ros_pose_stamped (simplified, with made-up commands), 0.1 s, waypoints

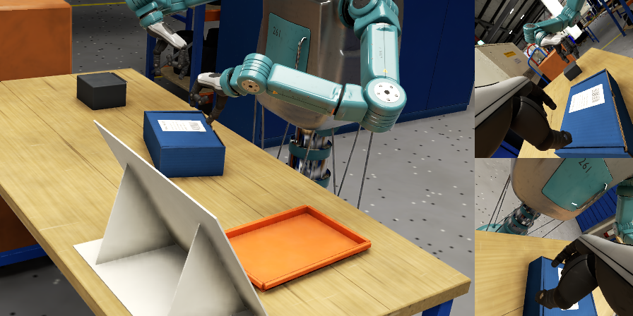R 405 -143 174, 8 5 -100, -71 70 -2, 32, tips 15 14 124, 15 80 125, 6 43 74. L 456 140 171, 10 -36 -93, -25 89 -37, 30, tips 15 -16 124, 15 -79 125, 6 -43 74. Base. Camera 1255 1562 765, -50 -77 -40, -86 50 9
right_pose: {position: {x: 0.4054, y: -0.1431, z: 0.1735}, orientation: {x: -0.386, y: 0.921, z: 0.009, w: 0.045}}
right_gripper: {position: 0.0323}
right_thumb: {thumb_x: 0.0151, thumb_y: 0.0143, thumb_z: 0.1243}
right_index: {index_x: 0.0154, index_y: 0.0797, index_z: 0.1253}
right_middle: {middle_x: 0.0063, middle_y: 0.0434, middle_z: 0.0741}
left_pose: {position: {x: 0.4562, y: 0.1404, z: 0.1705}, orientation: {x: -0.131, y: 0.973, z: -0.189, w: 0.026}}
left_gripper: {position: 0.0302}
left_thumb: {thumb_x: 0.0151, thumb_y: -0.0157, thumb_z: 0.1244}
left_index: {index_x: 0.0152, index_y: -0.0786, index_z: 0.1253}
left_middle: {middle_x: 0.0061, middle_y: -0.0433, middle_z: 0.0744}
base: {forward: 0.0000, left: 0.0000, turn_left: 0.000}

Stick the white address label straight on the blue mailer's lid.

right_pose: {position: {x: 0.4005, y: -0.1585, z: 0.1826}, orientation: {x: -0.386, y: 0.921, z: 0.009, w: 0.045}}
right_gripper: {position: 0.0394}
right_thumb: {thumb_x: 0.0152, thumb_y: 0.0097, thumb_z: 0.1240}
right_index: {index_x: 0.0155, index_y: 0.0843, index_z: 0.1252}
right_middle: {middle_x: 0.0062, middle_y: 0.0436, middle_z: 0.0737}
left_pose: {position: {x: 0.4536, y: 0.1715, z: 0.1795}, orientation: {x: -0.137, y: 0.973, z: -0.184, w: 0.027}}
left_gripper: {position: 0.0389}
left_thumb: {thumb_x: 0.0151, thumb_y: -0.0096, thumb_z: 0.1243}
left_index: {index_x: 0.0153, index_y: -0.0838, index_z: 0.1252}
left_middle: {middle_x: 0.0061, middle_y: -0.0432, middle_z: 0.0736}
base: {forward: 0.0001, left: -0.0005, turn_left: 0.001}
